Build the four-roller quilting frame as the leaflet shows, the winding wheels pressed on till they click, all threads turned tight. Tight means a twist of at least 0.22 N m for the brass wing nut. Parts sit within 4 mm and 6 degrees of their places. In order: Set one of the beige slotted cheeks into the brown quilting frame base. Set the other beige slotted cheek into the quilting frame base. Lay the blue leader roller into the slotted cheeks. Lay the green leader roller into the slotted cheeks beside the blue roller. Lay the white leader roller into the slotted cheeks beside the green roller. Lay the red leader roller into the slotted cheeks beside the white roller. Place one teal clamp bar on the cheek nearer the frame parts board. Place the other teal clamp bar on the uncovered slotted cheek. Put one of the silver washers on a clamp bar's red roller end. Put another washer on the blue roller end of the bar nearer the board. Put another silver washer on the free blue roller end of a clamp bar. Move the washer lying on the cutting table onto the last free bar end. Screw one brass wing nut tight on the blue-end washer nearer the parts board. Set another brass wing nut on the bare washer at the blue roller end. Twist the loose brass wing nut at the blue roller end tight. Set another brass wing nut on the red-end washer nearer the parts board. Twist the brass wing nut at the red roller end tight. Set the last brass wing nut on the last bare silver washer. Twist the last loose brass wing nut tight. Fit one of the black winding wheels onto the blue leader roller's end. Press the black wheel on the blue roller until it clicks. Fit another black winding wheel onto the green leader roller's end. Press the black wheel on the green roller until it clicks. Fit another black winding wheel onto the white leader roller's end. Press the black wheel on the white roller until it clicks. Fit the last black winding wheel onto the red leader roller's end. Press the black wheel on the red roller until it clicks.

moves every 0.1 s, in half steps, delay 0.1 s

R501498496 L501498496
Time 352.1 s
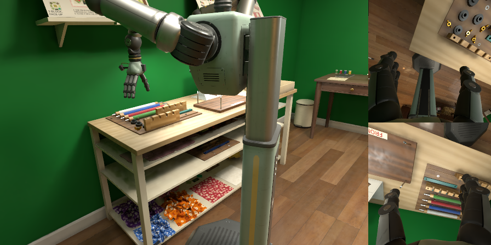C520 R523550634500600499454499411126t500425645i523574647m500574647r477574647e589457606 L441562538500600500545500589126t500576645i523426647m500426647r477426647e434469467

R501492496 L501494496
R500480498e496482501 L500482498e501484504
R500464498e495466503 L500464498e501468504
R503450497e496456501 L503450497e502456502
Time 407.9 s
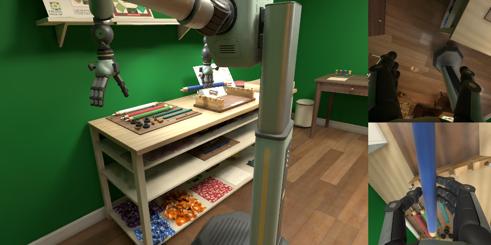C520 R535584669494599512545513412026t500477644i523521646m500520646r477520646e606488640 L428553475500600500553500585126t500576645i523426647m500426647r477426647e451463408

R542498550507490504500
R554498569511484506500
R564500584511480506500
R565498586511480506500
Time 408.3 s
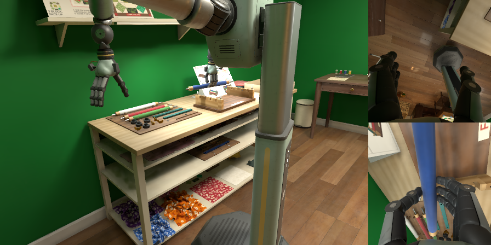C520 R545585682489598517553520417026t500477644i523521646m500520646r477520646e613488637 L428553475500600500553500585126t500576645i523426647m500426647r477426647e451463408

R565498586513482507500
R564502584513482507500
R554512569511484506500
R540520550507488506500
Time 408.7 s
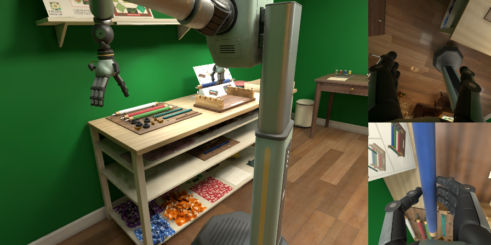C520 R558586701482596522562529427026t500477644i523521646m500520646r477520646e619488635 L428553475500600500553500585126t500576645i523426647m500426647r477426647e451463408

R525522528503492503500
R510522510t500521492i500488496m500488496r500488496
R500514500502500500500
R501508496
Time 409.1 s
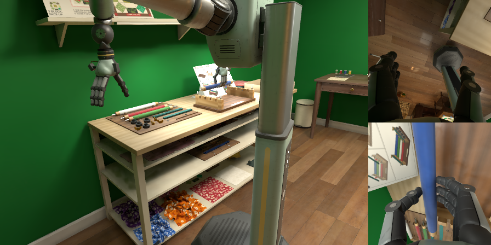C520 R562592707479595522565531431026t500477645i523521646m500520646r477520646e618489636 L428553475500600500553500585126t500576645i523426647m500426647r477426647e451463408

hold
hold
R501496496
hold
hold
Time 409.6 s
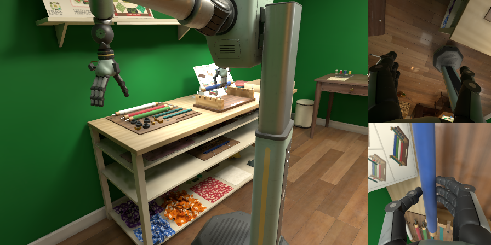C520 R562593707479595523565531431026t500477645i523521646m500520646r477520646e618490636 L428553475500600500553500585126t500576645i523426647m500426647r477426647e451463408

hold
hold
R500494498
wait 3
R501498496
R501502496
R501506496502500498500
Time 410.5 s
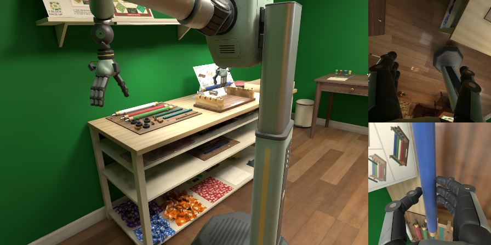C520 R562593707479595523565531431026t500477645i523521646m500520646r477520646e617490636 L428553475500600500553500585126t500576645i523426647m500426647r477426647e451463408

R503510497
R501514496
R500518498502502500500
R500522498
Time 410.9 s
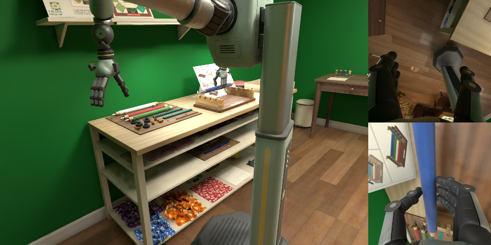C520 R562597707479595524565531431026t500477645i523521646m500520646r477520646e617491636 L428553475500600500553500585126t500576645i523426647m500426647r477426647e451463408

R503526497
R502526498
R501524496
R500514498
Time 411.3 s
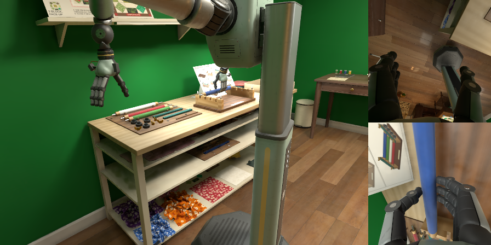C520 R562603707479595524565532431026t500477645i523521646m500520646r477520646e614493637 L428553475500600500553500585126t500576645i523426647m500426647r477426647e451463408

R500506498
hold
hold
R500498498t500516494i500491497m500490497r500491497
Rt500506498i500497499m500497499r500497499
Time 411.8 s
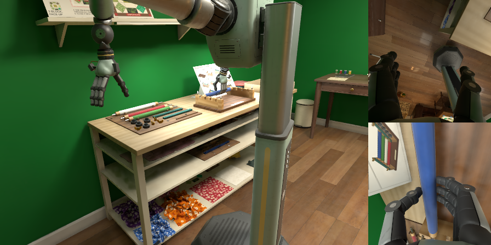C520 R562606707479595524565532431026t500477644i523521646m500520646r477520646e613494637 L428553475500600500553500585126t500576645i523426647m500426647r477426647e451463408

Rt500499500i500501500m500501500r500501500
hold
Rt500499500i500501500m500501500
Rt500499500r500501500
R501490496t500497500i500502500m500502500r500502500
R504478493i500502500m500502500r500502500
R506454489t500498500
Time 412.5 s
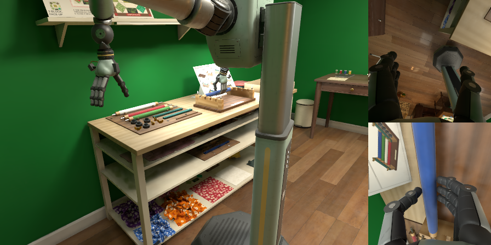C520 R562605707479595525565532431031t500474645i523523646m500523647r477523646e613494637 L428553475500600500553500585126t500576645i523426647m500426647r477426647e451463409

R508434483i500502500m500502500r500502500
R505428468495506497500m500502500r500502500
R501432451489512494500
R494452427484520488500t500499500i500501500
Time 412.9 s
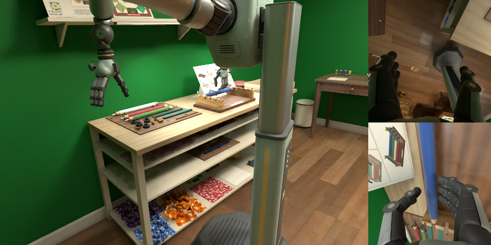C520 R564594703480595524564531429035t500473645i523525646m500525647r477525646e621489634 L428553475500600500553500585126t500576645i523426647m500426647r477426647e451463408

R491474412480526487500
R490488422482524488500
R496494446488516491500
R498498471493508496500
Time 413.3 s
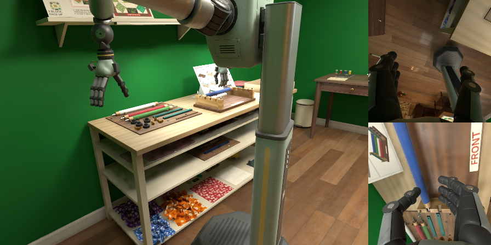C520 R562586688491598515553517417037t500472645i523526646m500526647r477526646e623487633 L428553475500600500553500585126t500576645i523426647m500426647r477426647e451463409

hold
hold
hold
hold
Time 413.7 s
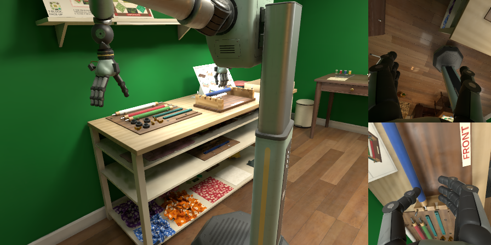C520 R562586684494599512550514415037t500472645i523526646m500526647r477526646e622487634 L428553475500600500553500585126t500576645i523426647m500426647r477426647e451463409

hold
B501502504
B505509515
B510519531
